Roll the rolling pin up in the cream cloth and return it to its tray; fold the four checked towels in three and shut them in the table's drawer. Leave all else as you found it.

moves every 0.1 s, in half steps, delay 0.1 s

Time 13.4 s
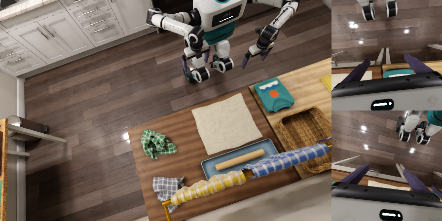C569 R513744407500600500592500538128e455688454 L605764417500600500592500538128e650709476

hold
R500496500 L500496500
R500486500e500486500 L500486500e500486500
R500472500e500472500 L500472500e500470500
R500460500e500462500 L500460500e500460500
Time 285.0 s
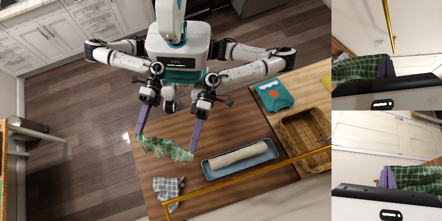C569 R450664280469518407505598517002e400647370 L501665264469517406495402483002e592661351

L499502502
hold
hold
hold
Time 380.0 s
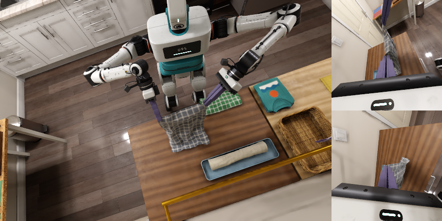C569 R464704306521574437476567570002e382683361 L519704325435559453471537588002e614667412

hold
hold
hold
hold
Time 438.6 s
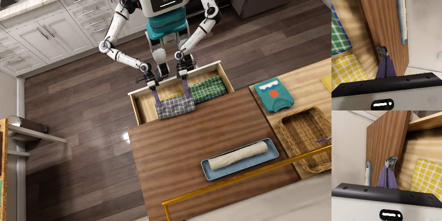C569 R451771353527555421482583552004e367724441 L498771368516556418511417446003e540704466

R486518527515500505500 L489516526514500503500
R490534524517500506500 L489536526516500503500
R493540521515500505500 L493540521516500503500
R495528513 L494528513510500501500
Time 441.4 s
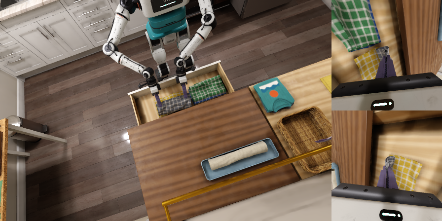C569 R447802364518583446474556578004e373729439 L494803380511583445516444419003e535717467

R490540530513500505500 L490540530514500503500
R489538532513500505500 L490536530514500503500
R489532532513500505500 L492532531512500502500
R490528530511500504500 L490528530510500501500
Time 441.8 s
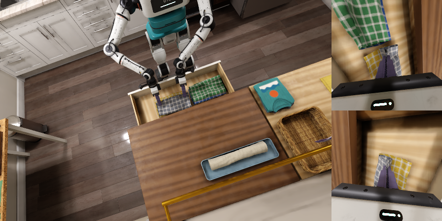C569 R445811371515588455472548583004e373730440 L492811387510588453517452414003e533720467

R492524529509500503500 L492524531510500501500
R491520526508500503500 L492520529509500503500
R494512517506500502500 L496512518
hold
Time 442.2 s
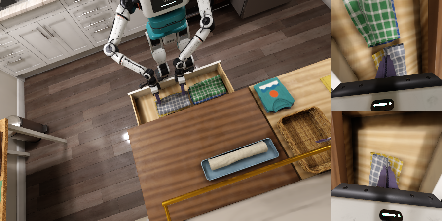C569 R443815376513590459471543586004e373731441 L490815392508590458518457411003e534722468

hold
hold
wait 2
R500498500
hold
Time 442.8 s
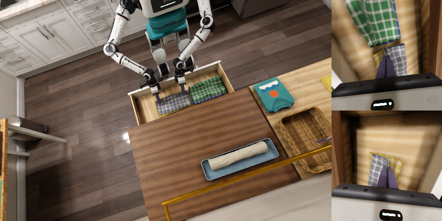C569 R443815376513591460471542586004e373731440 L490815392508591458518457411003e534722468

hold
hold
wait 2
R499500504500500500510e499492497 L499500504503500499510
R497500508502500501520 L497500508503500499521
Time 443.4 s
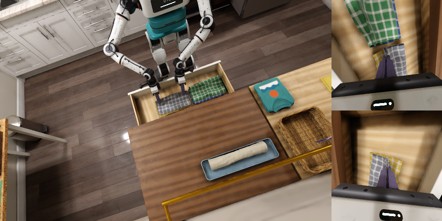C569 R443815377513590459471543586004e372731440 L490815393508591459518458411003e533722468

R496500511 L496500511502500501500
R495500515504500501526 L497500514504500501527
R494498517508500503500 L494498517508498503500
R494496519511500504506 L493496521512498502509
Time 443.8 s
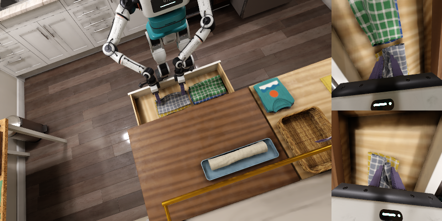C569 R442814380512592462471540587030e371730441 L489815395508592462519461410030e534722468

R492492523513500505500 L492494523514500503500
R492490525514500503500 L492490525514502503500
R492490525513500505500 L491490526514500503500
R492488525513500505500 L492488525514500503500
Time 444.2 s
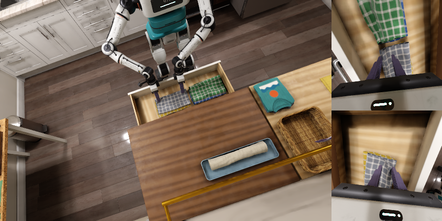C569 R440813385509595471470530591036e371728440 L487813401506596471519471406036e534721468

R494486523513500505500 L492486523514500503500
R493482521511500504500 L493482521512500502500e499482496
R497472516504500501500 L495472515504500501500
R497462509494500498500 L497460508494500498500
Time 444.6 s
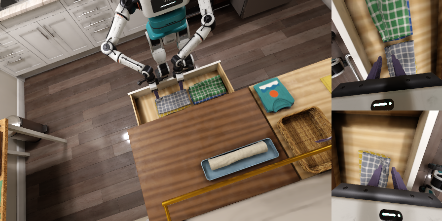C569 R439808389507597478469523592036e370726440 L485808405504597478519477405036e535717467

R499448504489500496500 L499448504488500498500
R499436502489500496500 L499436504488500498500
R499424502489500496500 L501424503488500498500
R500422500491500497500 L500422500489500496500
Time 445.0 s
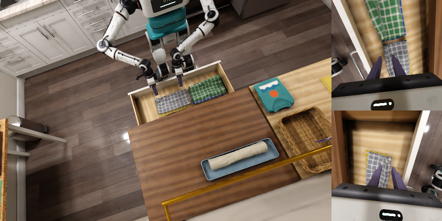C569 R439795390510595470470532590036e364721442 L485795406506595469519469407036e541709467

R500450500494500498500 L501452498
L500484500
hold
hold
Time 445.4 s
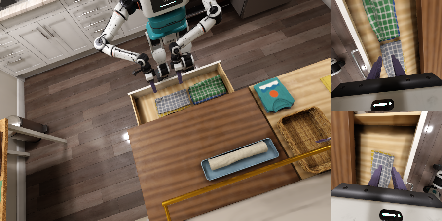C569 R438788390511594467470534589036e363719442 L485788406507594467519466408036e542706467

R500492519494500498493 L508488507498496499500
R497486539487500495486 L518476517497490501500e521476505
R494488549485500495500 L524468523496488501500
R495492547487500495479 L525470526496490499500
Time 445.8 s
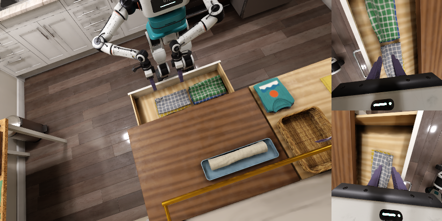C569 R438786397513591460471542586036e357718446 L488784409509593465524464410036e546702468

R495496545487500495500 L527470526498490499500
R495498547485500495489 L529470527498490499500
R494502553485500495500 L530470529
R493508557485500495500 L531470532499498497500
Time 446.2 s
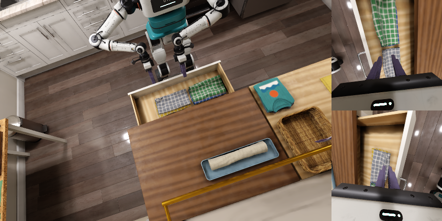C569 R437785407517585450473553581010e352719452 L495777415512592464529462412036e553697471

R493516557482500496500 L534468535499498497500
R494524555482500496490 L538468538498498499500
R498528542483500494500e495520515 L538470538498500499500
R503532528483500494500 L538474536499500497500e538476526
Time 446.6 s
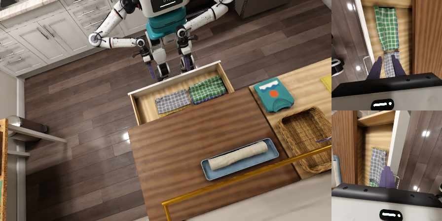C569 R435790419520577439476564573000e349722457 L502770423512591462529460413036e562693476

R508544513483500494500 L539474534499500497500e540474531
R509556503483500494500 L540476533498500499500
R510560497483500494500 L538478530
R508556496483500494500 L535478527498500499500
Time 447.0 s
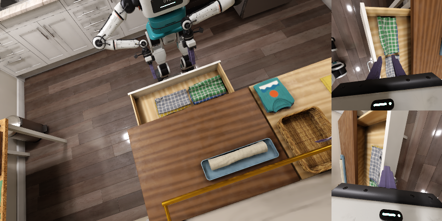C569 R437801420523568430479574564000e351731459 L511765430513591460529458414036e571689483

R508548494487498495500 L530484523
R510536491492498497500 L526486517
R510526484496500499500 L521488512
R508518482496500499500 L516490510
